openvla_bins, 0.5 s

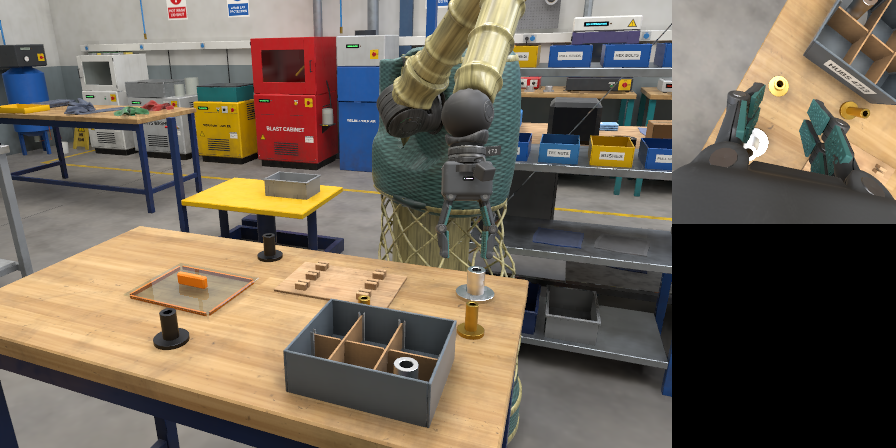R 223 42 905, -2 100 -1, -99 -2 13, 58. Base. Camera 1362, -2 -94 -33

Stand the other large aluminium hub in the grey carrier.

162 125 189 128 110 123 131 128 128 128
